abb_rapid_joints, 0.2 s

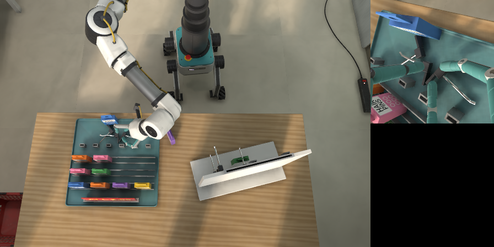R joints 101 31 -114 74 81 -102 -30, 673 -388 41, -18 -56 -81, 25 77 -59, 28, tips 0 -21 199, 18 10 200, -17 10 200. Torso joints 267. Base. Camera 997 -165 1139, -30 3 -95, 10 99 0
MoveAbsJ [101.1,31.0,-113.8,74.4,81.3,-102.0,-30.1], vmax, fine, tool0;
g_MoveTo 27.9;
Set_thumb [0.0,-20.7,199.3];
Set_index [17.7,9.9,199.7];
Set_middle [-17.3,10.2,199.5];
Set_torso [267.3];
Set_base [0.0,0.0,0.0];

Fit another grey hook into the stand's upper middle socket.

MoveAbsJ [99.4,30.3,-114.1,73.2,80.7,-101.1,-29.6], vmax, fine, tool0;
g_MoveTo 28.0;
Set_index [17.7,10.0,199.6];
Set_middle [-17.4,10.3,199.5];
Set_base [0.0,-0.1,0.0];
